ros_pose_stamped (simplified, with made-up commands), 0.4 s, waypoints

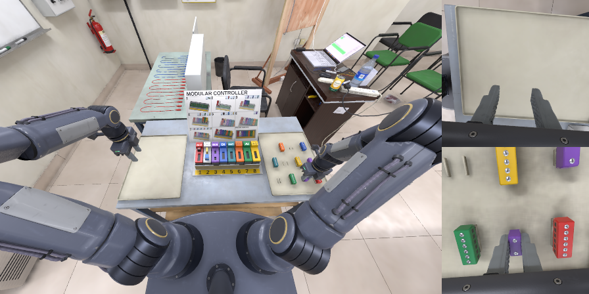R 334 -444 34, 0 0 -100, 0 -100 0, 15. L 412 357 181, 0 0 -100, 100 0 0, 42. Base. Head -2 54. Camera 45 -3 729, 58 -2 -81, -4 -100 0
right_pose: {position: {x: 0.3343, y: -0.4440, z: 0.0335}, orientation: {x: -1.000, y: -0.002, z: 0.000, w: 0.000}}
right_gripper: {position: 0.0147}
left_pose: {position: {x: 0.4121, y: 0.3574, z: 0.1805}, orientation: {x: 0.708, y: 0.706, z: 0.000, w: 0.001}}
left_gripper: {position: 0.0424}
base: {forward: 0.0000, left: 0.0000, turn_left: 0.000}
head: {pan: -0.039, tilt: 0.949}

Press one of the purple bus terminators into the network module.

right_pose: {position: {x: 0.3355, y: -0.4394, z: 0.0953}, orientation: {x: -1.000, y: -0.002, z: 0.001, w: 0.000}}
right_gripper: {position: 0.0000}
